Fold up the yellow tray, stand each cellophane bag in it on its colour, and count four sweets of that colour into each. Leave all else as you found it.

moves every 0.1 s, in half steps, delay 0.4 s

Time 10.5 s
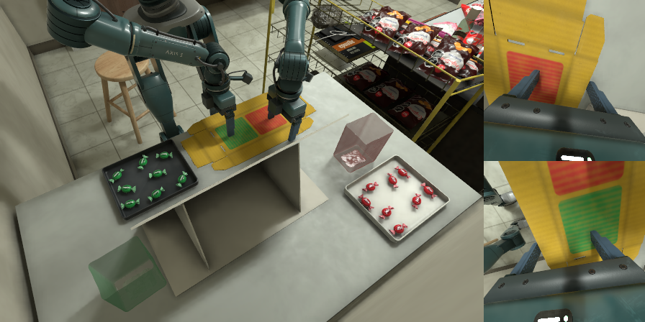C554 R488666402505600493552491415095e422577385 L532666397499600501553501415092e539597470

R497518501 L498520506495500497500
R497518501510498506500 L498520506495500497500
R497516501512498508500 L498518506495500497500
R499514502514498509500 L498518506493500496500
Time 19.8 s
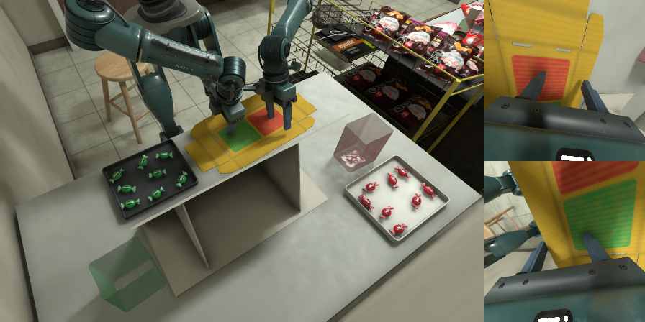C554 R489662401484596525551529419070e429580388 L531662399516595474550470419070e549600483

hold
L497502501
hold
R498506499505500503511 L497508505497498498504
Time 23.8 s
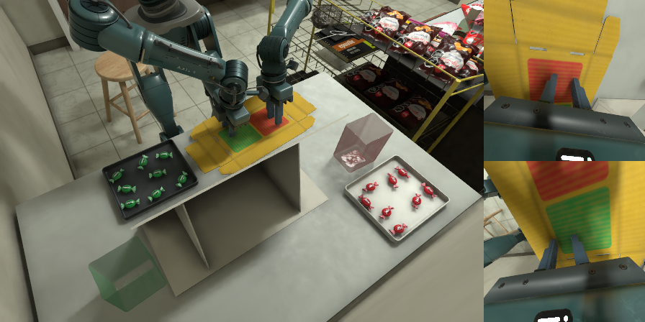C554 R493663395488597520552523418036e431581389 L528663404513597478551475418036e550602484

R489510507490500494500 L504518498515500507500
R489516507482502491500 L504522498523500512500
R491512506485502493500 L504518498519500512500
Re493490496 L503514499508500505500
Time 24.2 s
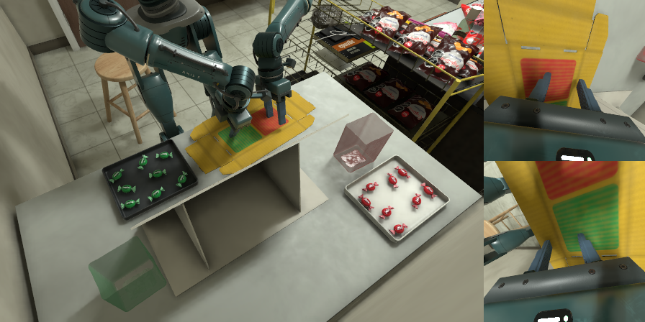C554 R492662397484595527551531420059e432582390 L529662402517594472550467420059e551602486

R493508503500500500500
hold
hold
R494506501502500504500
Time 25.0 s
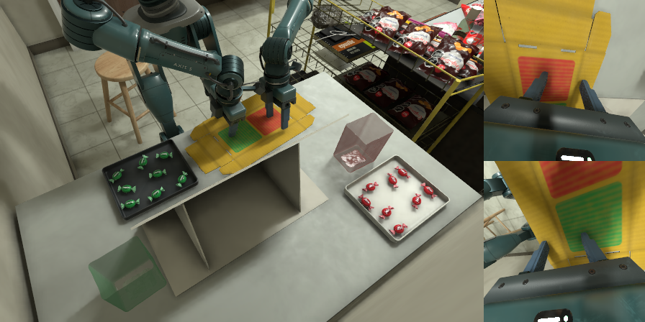C554 R491663398491598517552519417063e427579387 L529663402509598483552481417062e548601481

R478512517 L489518502
R478510517 L490516501
R484502511 L493508500
R490492508 L497498501500498500537
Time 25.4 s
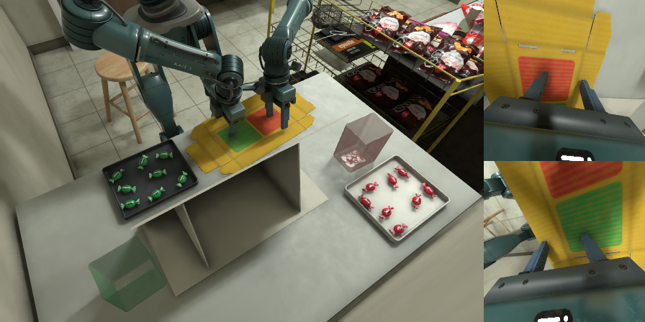C554 R490663399491598515552518417063e426579387 L529663402510598483551481416061e548601481

R496470502 L503484495505498503500
R500450500500500500536 L509472486510500506500
R501452503493500496500 L518472476519500512500
R501468503485500490500 L522484473525500516500
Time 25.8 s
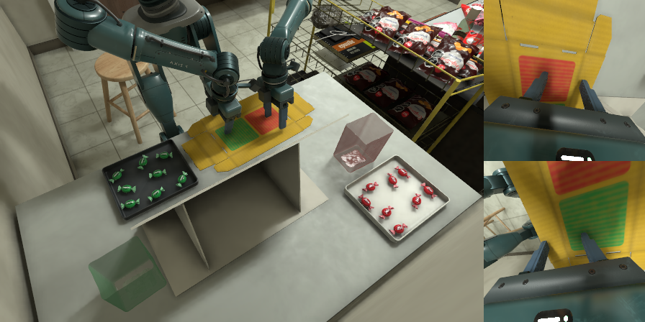C554 R487662401490598517552520417062e424578386 L528663402510598484551481416063e548601481

R500482504478500486500 L513494482518500513500
R498490503476500485500e487472494
R500496504485500490500
hold
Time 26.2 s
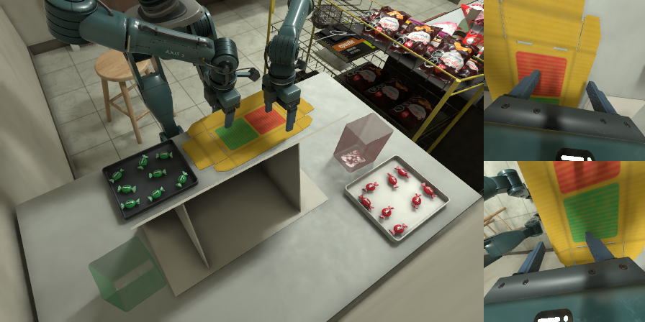C554 R487654401493599512553514416086e422573385 L531659398502600497552497415099e543596473

hold
hold
R503528495507496504497 L503520502502494501500
R504554490512490508496 L506540506502490501500
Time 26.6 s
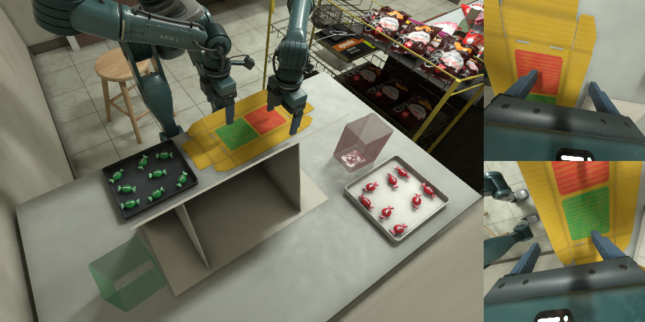C554 R487652402500600500553500415098e420569384 L532658397499600500552500415099e542595472

R503570492510492506500 L504552505502492501500
R501562498 L501546503500496500497
R499540502 L499528502500500500496
hold
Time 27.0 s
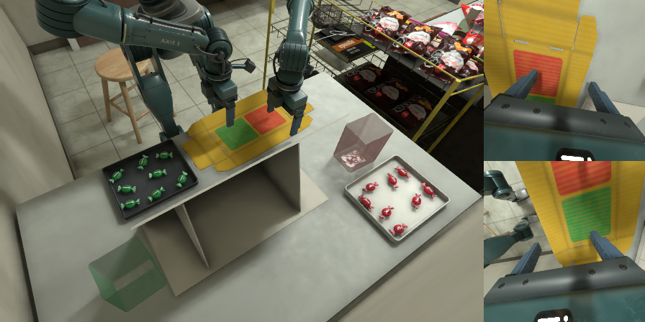C554 R488658401497600505556506417094e422573385 L532662398499600500555501417099e541597472

L499524502501500498497
hold
L499524502500500500500
hold
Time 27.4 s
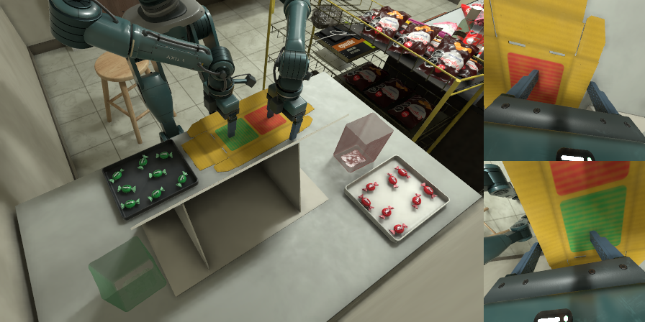C554 R488664401497600505557505418094e423577386 L532666398499600501556501417095e540598471

hold
hold
hold
hold
hold
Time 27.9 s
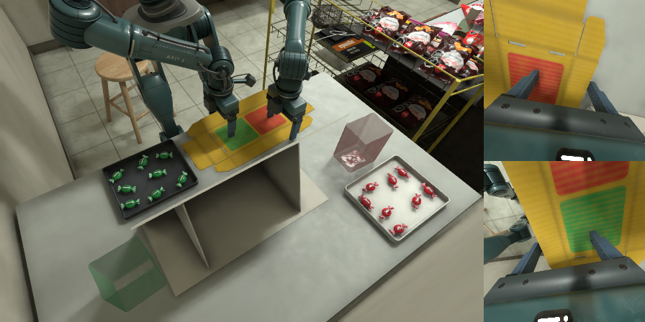C554 R488664401497600504557505418094e423577386 L532666398499600501557501418094e540598471

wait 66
L499524502497500498500
L499522502493500496500
L499520502492500495500
L499520502492500495500
L499518502490500494500
L498516503486500491500
L498516503486500489500
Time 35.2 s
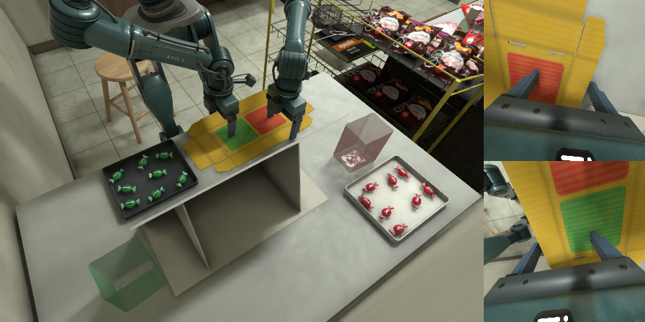C554 R488664401497600504556505418094e423577386 L532665398500600499557499418094e541598472

L498516503485500490500
L498518503
L498520503493500496497
hold
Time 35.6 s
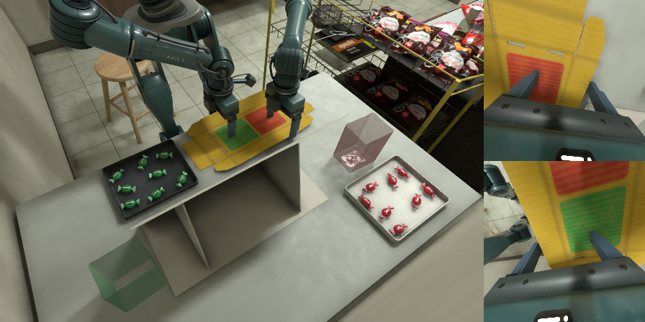C554 R488664400497600504556505418094e423577386 L532664398504600493556492418093e544599475

hold
hold
hold
hold
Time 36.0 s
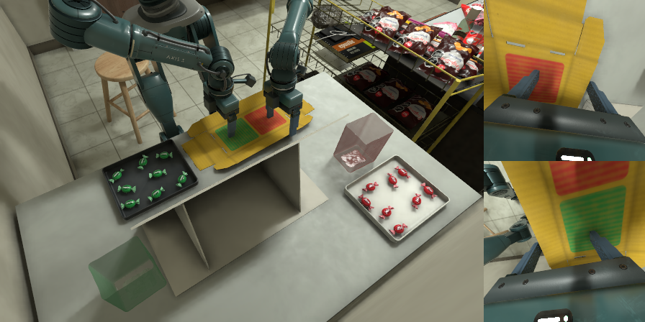C554 R488664401497600504556505418094e423577386 L532664398507599488556486418092e545599477

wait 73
L500522500498500499505
L500522500500500500500
L499526502503500502500
L499528502508500505500
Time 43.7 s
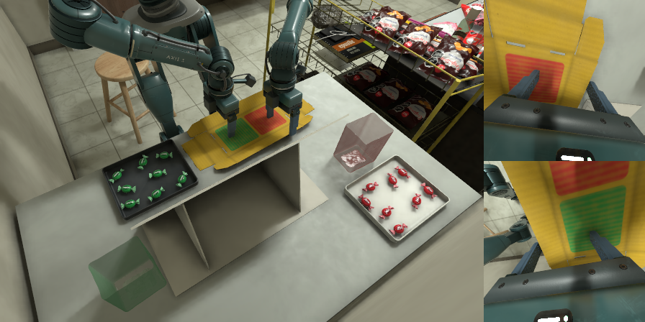C554 R488664400497600504556505418094e423577386 L532663398508599488556486418092e545599477

L499532502514500509500
L499532502515500510500
L499530502510500506500
hold
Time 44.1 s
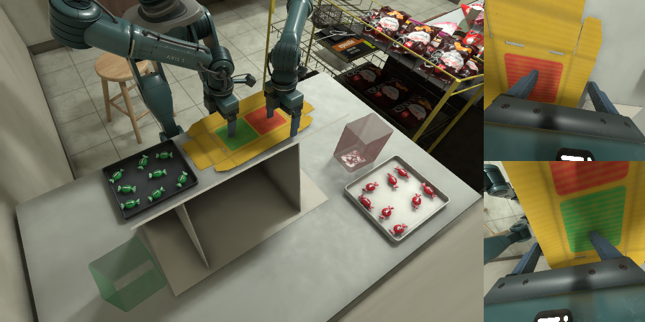C554 R488664400497600504556505418094e423577386 L532664398505600491556490418096e544599475

hold
hold
R501516498507498504493 L498524503497500498493
R501516498508498505500
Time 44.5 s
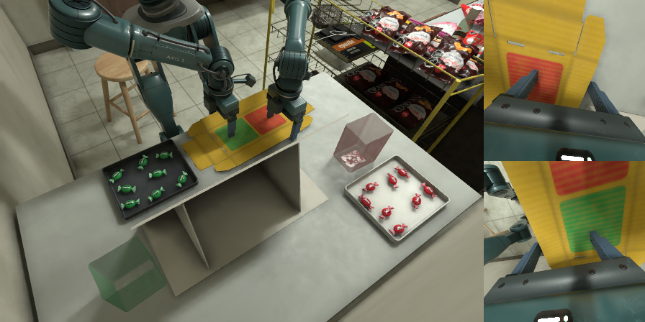C554 R488664400498600504556505418094e423577386 L532665398499600500556501417096e540598471

R500514500510498506493 L498522503493500493500
R500514500512500508500 L498518503489500491493
R502512497512500510495 L497518505485500490493
R502512497514500511494 L496516507483500489500
R502512494512500510500 L495516508483500489494
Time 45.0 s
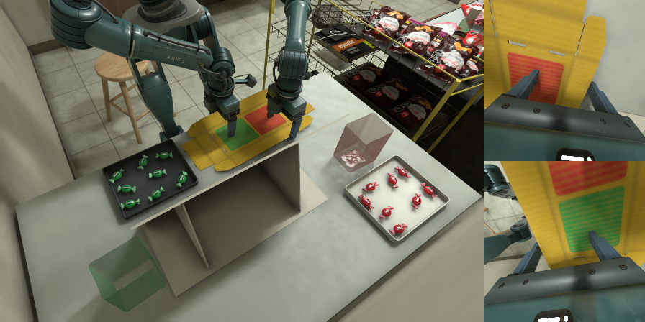C554 R488664400496600506557507418087e423578386 L532665398499600500556500417092e541598472

R503512492514500509496 L494516510483500489493
R503512492514500509500 L492516512484500488500
R503512492514500509496 L492518512484500488493e518508528
R504512490512500510500 L491520514488500490500
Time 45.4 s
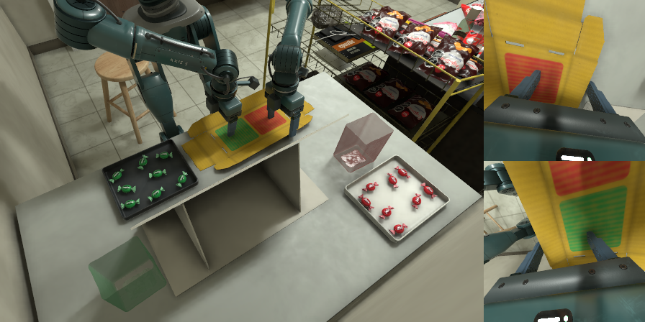C554 R488663400490599513556516419083e426579387 L532664398507599489556487418086e545599477

R505514489512500510493 L490522515490500494493
R505516489512500508500 L489524517493500496500
R502502497500500500500 L503502495502500501493
R502500497500500500500
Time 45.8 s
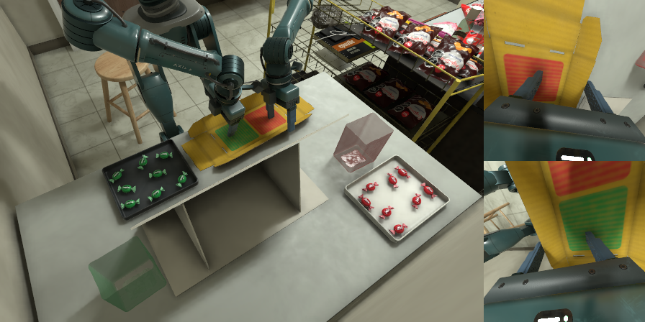C554 R489662399485596522555527421078e429581388 L532662399516596476555471421078e549599482

L502506494503500502497
R500502500
hold
L500500500
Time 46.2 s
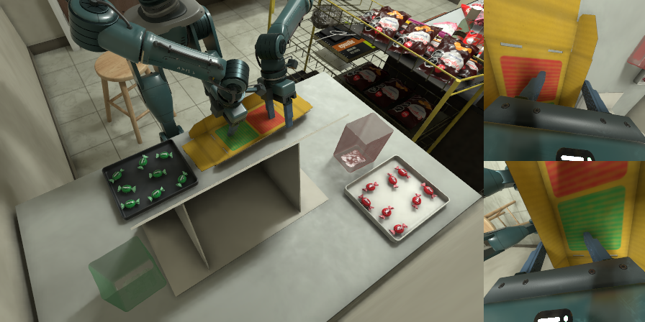C554 R489661399483595525555530422071e429581388 L532661399518595473554467423066e550599483

hold
R500502500500500500506 L500502500500500500514
R500510500502502501500 L497508505500502500500
R499518497503502502500 L492516512500502500508
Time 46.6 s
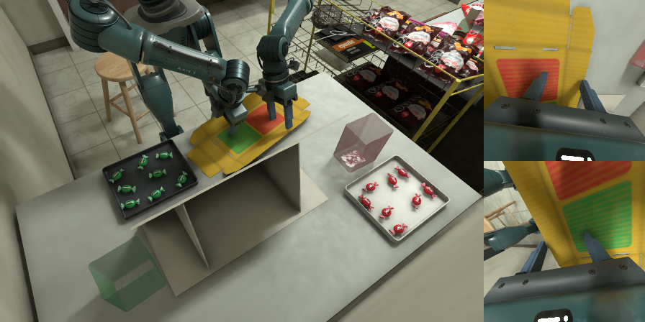C554 R489661399483595525555530422071e429581389 L532662399518595473554468422063e550599482

R500520496507502504495 L491518514497502498500
R500520493507500507500 L490518515496500495500
R502520494509500508493 L489522517499500497495
R503524492 L491526514500500500500
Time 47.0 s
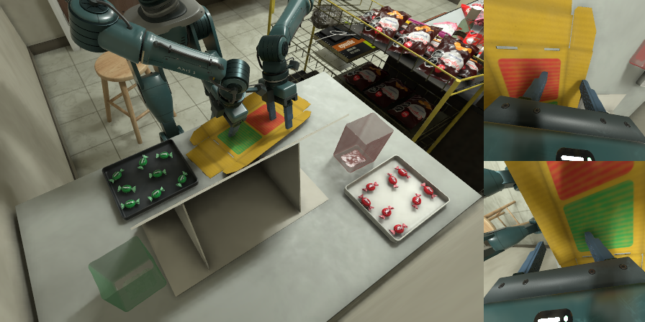C554 R490661399483595525554531422076e430581389 L531662399518594473553467422062e550600483

R500522496505500503493 L494522513500500500493
R503522492505500503500 L490524515500500500500
R500522496506500506493 L492522512501500498494
R501524491 L490524515
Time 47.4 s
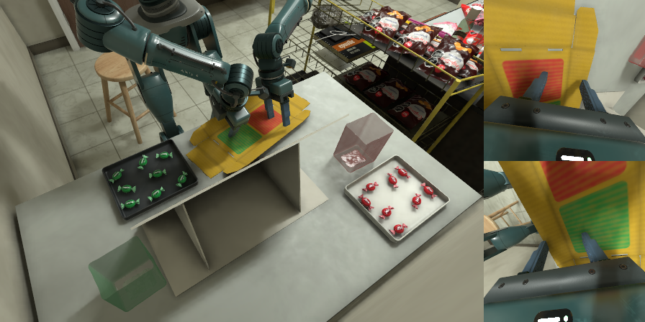C554 R491662397480594529553535423062e433583390 L530662401521593469552463423062e551600485

R499522494502500501493 L494524513503500502493
R500524493498500499500 L491526514507500504500
R499524494497500498494 L494524513510500506494
R500526493492500495500 L491526514514500509500
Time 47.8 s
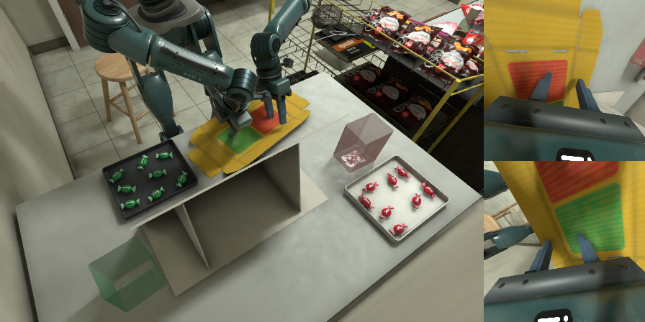C554 R492662396479593530553537423046e435584392 L529662402522592468552461424046e551601486

R499526494488500492494 L494526510517500511494
R500528493483500489500 L491528514524500515500
R499528494480500487496 L494526510525500516497
R500528493480500487495e483490489 L492526512525500516496
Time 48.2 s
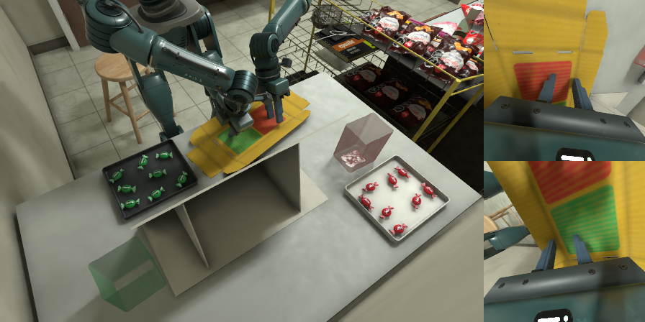C554 R493663394482594528554533423031e434583391 L528663404519594470553465423031e551601486

R498526496485500490500e485496493 L494526510522500514500
R499526497490500494505e488502497 L494524510517500511506
R497522498500500500500e499512502 L495522508505500503500
R496520500511500509509e514516509 L495520508493500496507
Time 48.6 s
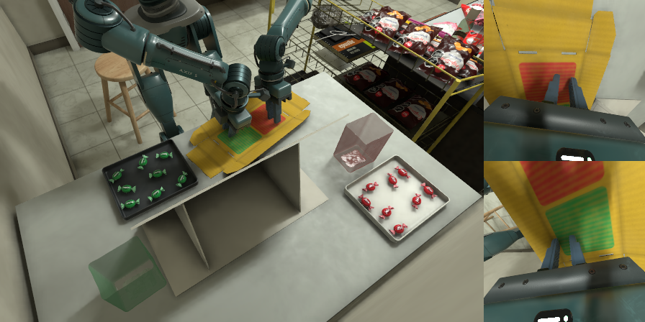C554 R493664393491599514556517419018e429581388 L527665405511598483555480419018e549601482

R502502497502500501500 L505502496502500501500
hold
R502504497
R500504500500500500500 L499504502
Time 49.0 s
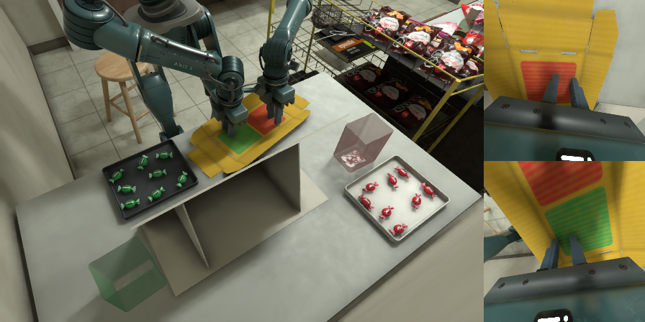C554 R493664394495600508556510418025e428579388 L528664404507599488556486418026e548600482

R500504500500500500494
hold
R499506502503500502503 L499506502497500498500
R496510502516500512500 L497512505488500490500
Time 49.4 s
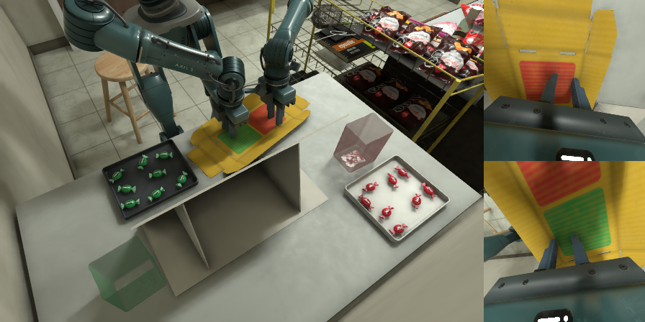C554 R494664393495600508556510418028e428579388 L528664404506599490556489418027e548600480

R493514503526500519516 L496516507477500483513
R490510505529500521500 L498512503476500482500
R492508505521500516517 L501508498482500487525
R491510506509500508500 L501512498495500497500
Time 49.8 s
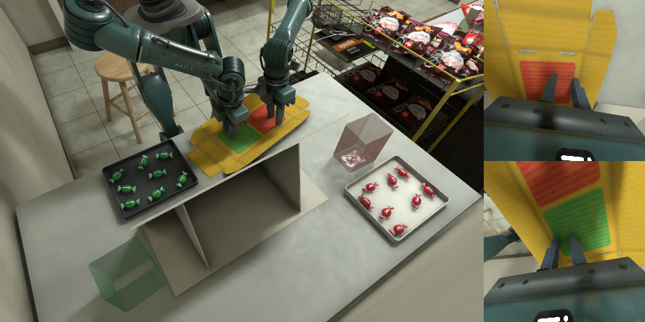C554 R493664393494599510556512418027e429580388 L528664404508599488556486418027e548600482

R490514505497500498514 L502514497508500505517
R487516509486500491500 L503518495519500512500
R490518505483500489500 L502520497522502514500
R491514506490500494500 L501516498514500509500
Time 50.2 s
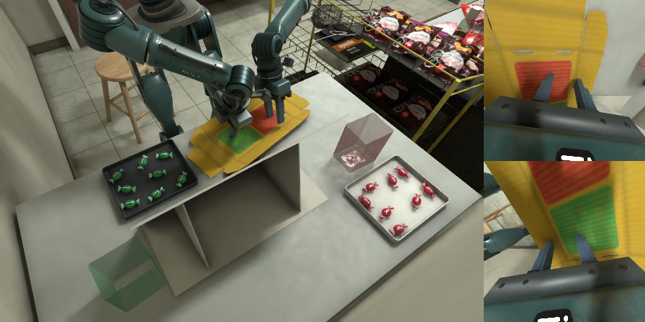C554 R492662395482595526554531422050e433582391 L529662403519594472553466423050e551601485

hold
L501510498500500500500
R493510503
hold
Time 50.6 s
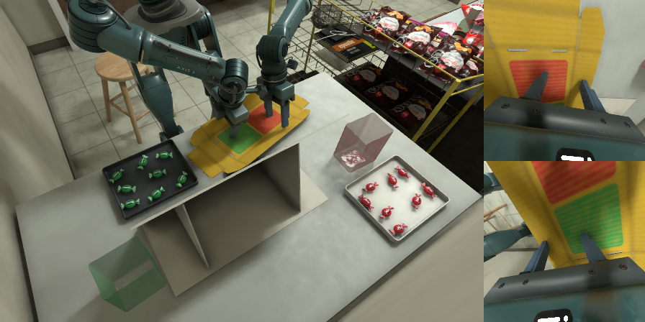C554 R491663396489598516556519419062e428580388 L529663402512598483555479419062e548600481

R493510503506500506500e510500504 L501510498497500498500
R494510506512502510500 L501510498490502494500
R492510509518506513503 L499510497483506489500
R490510515518512513500 L500510493483512489500
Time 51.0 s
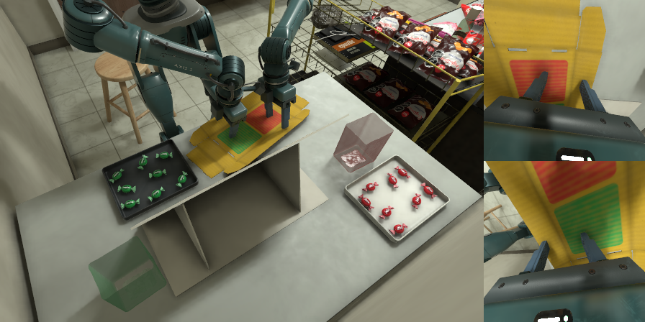C554 R491663397490598515556518419062e427580388 L529663402511598484555481419062e548600481

R489512521515518510500 L500512488486518491500
R487514527514522509500 L501514487490522494500
R486516529512524508500 L502516485493524496503
R486516529510522506500 L505514484493520496500
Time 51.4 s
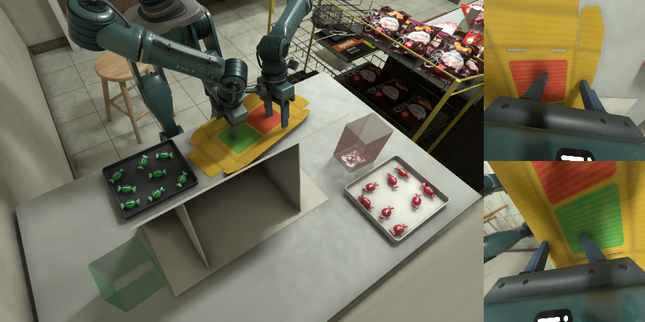C554 R491662397486597522553526419065e430581389 L529663402515596477552473419062e550600483

R488514526512516508500 L506514487492516495500
R490506520517508511500 L508506488487508494500
R491494514520502510531 L508494491484502492531
R494474510513500506500 L509474494489500495500
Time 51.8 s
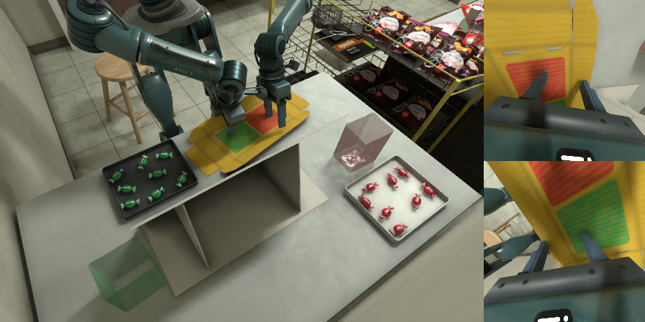C554 R490661400489595527540530413065e427581388 L528662400513595471539469413066e551599484

R494460506498496499500 L508462498503496502500
R496464500475488487500e477456483 L511464493523486512500
R492482495459480479500e467450481 L511482490541478521500
R492494495456476477500e474454486 L511492490546478524500
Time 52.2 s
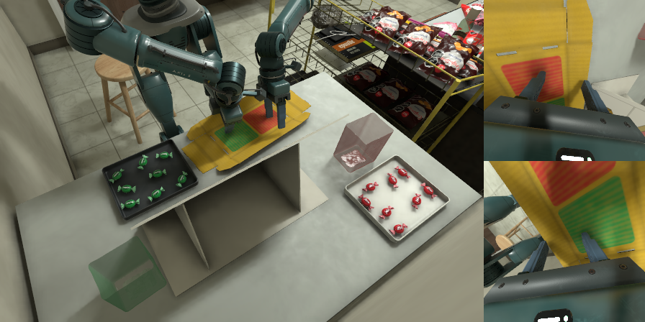C554 R489660402486593535534538414073e426582388 L528660399514592464533462414079e552599486

R495496497461478480500e484470492 L509494494539480520500
R498496499476488489500 L505494496524488511500
hold
hold
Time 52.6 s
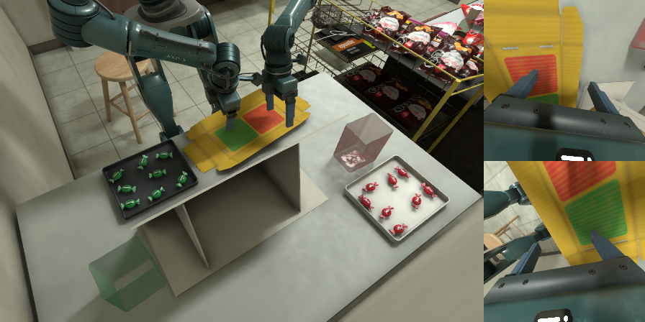C554 R488654402494599515546516413096e421573384 L530655398506599485546484413097e547594476

L502502501
hold
hold
R498502499
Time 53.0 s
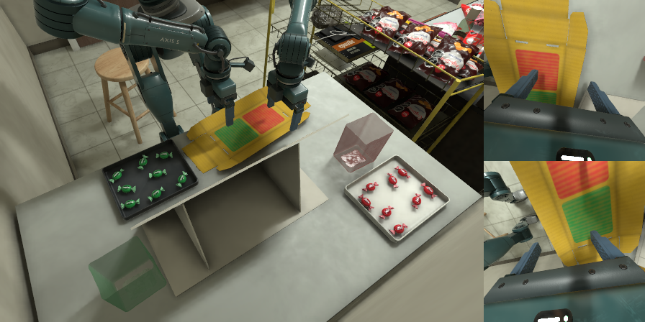C554 R487654402500600500553500415096e420571384 L531654397500600501553501415097e543592471

L500502500
hold
hold
R501506498500498500500 L499506502500498500497
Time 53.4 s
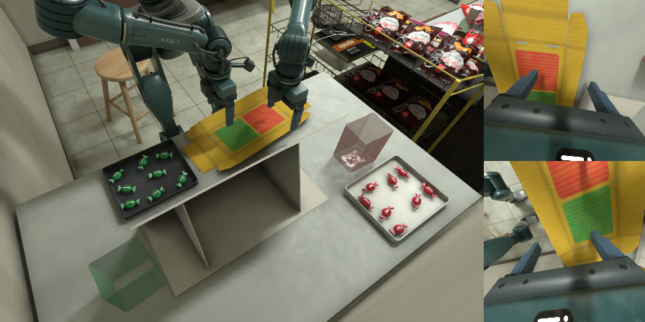C554 R487654402500600500553500415096e420571384 L531654397500600500553500415097e543592471

R499526490502488501500 L499526509497488498497
R499548483505478503500 L498548518495478497500
R498560485503480502500 L499562516497482498500
R500558493502490501500 L500558507498490499500
R498538499 L500536500
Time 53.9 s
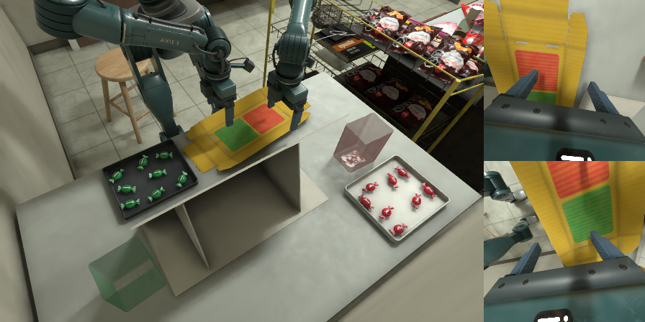C554 R487655401500600500554500416096e420572384 L531655397500600500554500416094e544593472

R498520499502500501497 L500520500498500499497
R499516497506500506500 L498518503497500498497
R498512499511500512497 L498514503491500492497
R499510497515500514500 L498512503489500491500
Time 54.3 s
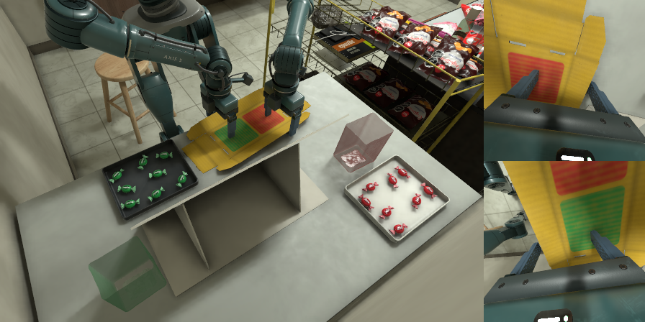C554 R487664399499600502563502422096e421577385 L531665400502600497563497422094e543598474

R499510497516500512497e519510507 L497512505489500491497
R499512497514500511500e519506507 L497514505489500491497
R499512497514500511497 L497514505489500491497
R500512496514500511497 L497514505491500492497
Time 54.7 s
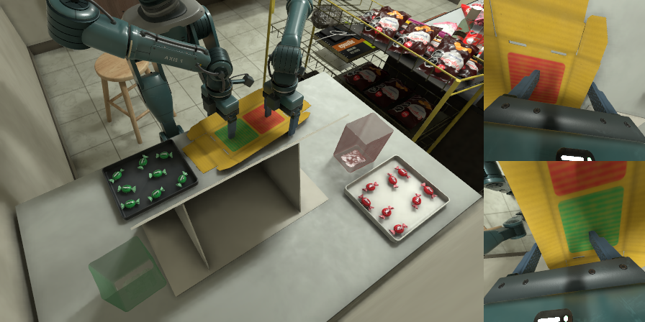C554 R488664398496600504563506422090e423578386 L531664400505600494562492422090e545598476

R500512496514500511497 L496514507493500493497
R500512496512500510497 L496514507493500493497
R500512496512500510497 L496514507491500492497
R500512496512500510497 L496516507493500493497
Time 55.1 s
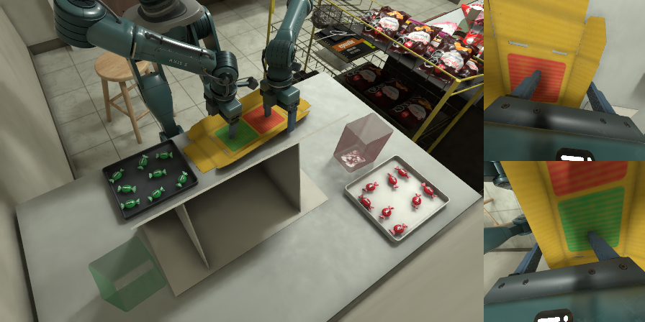C554 R488663398490599512562516423086e426578387 L530663401510599487562483423086e547598479

R502514494511500509497 L496516507493500493497
R503514495511500509497 L495516508492500495497
R503514495511500509497 L495516508493500496497
R503514495509500508497 L495518508496500495497
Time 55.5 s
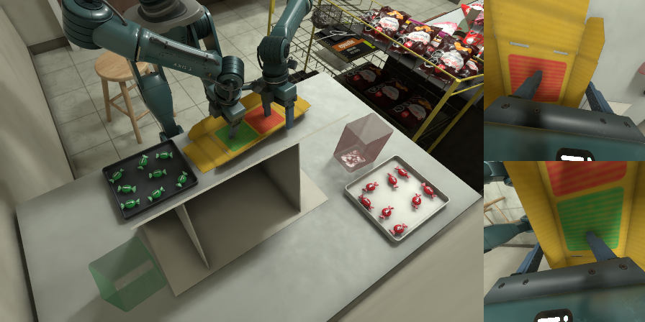C554 R489662397485597520561525425080e429579388 L530662401516597480560475424081e549599481

R503516495507500507497 L495518508496500495497
R504518493504500505497 L494520510496500495497
R504520493503500502497 L494520510498500496497e503504507
R504520490502500501497 L494522510498500499497
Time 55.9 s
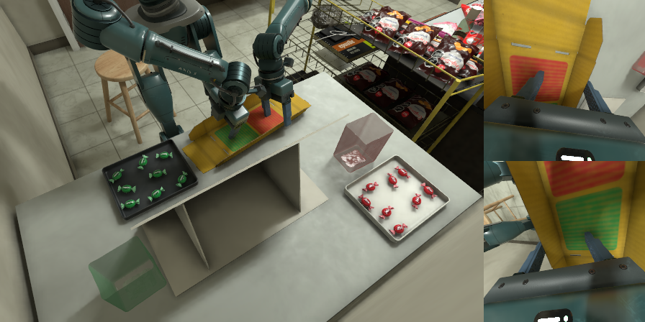C554 R489661396480595526559533426074e432581390 L529662402519595475559468426074e550600484

R504520490502500501497 L494522510500500500497
R503520492502500501497 L494522510502500501497
R502520494502500501497 L495522508504500500497
R500518496500500500497 L496522507504500500497
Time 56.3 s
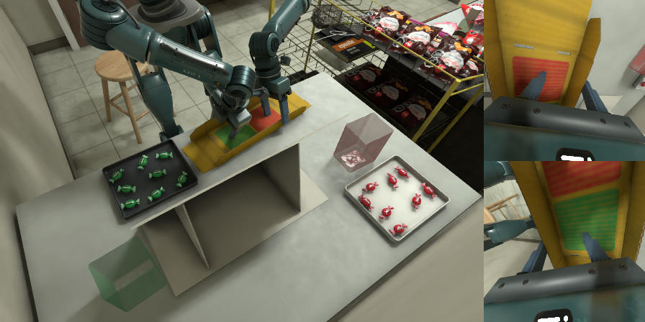C554 R490661396478593528559536427065e434582391 L529661403523593471558463428066e551600485

R499518497499500502497 L497520505503500499497
L498520503502500501497
hold
hold
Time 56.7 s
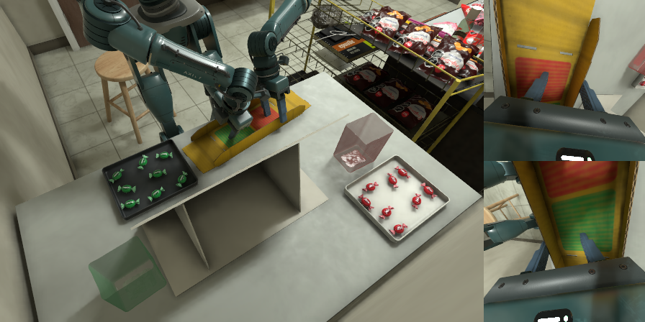C554 R491662395478593528559536428057e435582391 L528662404523593471558463428058e551600485

R499518497503500502495 L498520503500500500495
R500518496505500503500 L496520507
R499518497503500502494 L497520505501500498494
R502520494 L496522507503500499500
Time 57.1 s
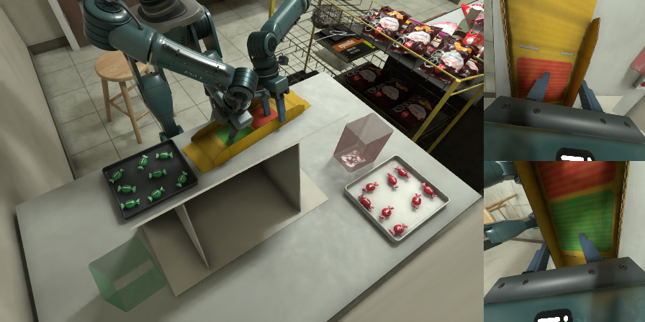C554 R491662395478594527559535427055e435582391 L528662404523593471558463428055e551600485

R500520496500500500494 L497522505503500502494
R502522494497500498500 L495524508507500504500
R500524496492500495494 L496524507509500508494
R502526494486500491500 L495528508514500511500
